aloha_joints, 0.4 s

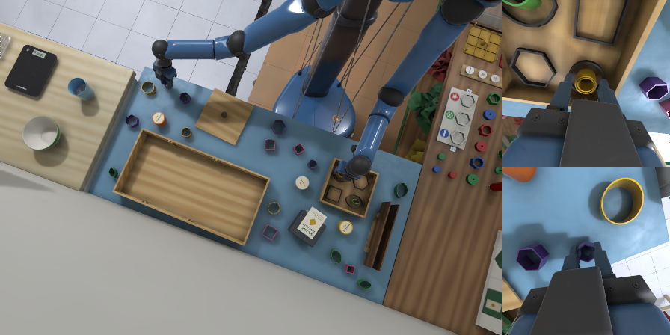R joints 87 39 51 12 -81 -55, 161 -821 32, 22 -14 -96, -55 -84 0, 29. L joints -25 26 76 0 -101 7, 544 4 38, 0 0 -100, -31 -95 -1, 48. Torso joints 731. Base. Camera 739 -398 1371, -15 -1 -99, -5 100 0
[-0.429, 0.451, 1.320, -0.005, -1.770, 0.116, 0.51, 1.516, 0.680, 0.885, 0.216, -1.409, -0.956, 0.31, 0.731, 0.000, 0.000, 0.000]

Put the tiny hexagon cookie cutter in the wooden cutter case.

[-0.367, 0.397, 1.540, 0.002, -1.920, 0.123, 0.51, 1.476, 0.529, 1.264, 0.213, -1.633, -0.908, 0.01, 0.731, 0.000, 0.000, 0.000]
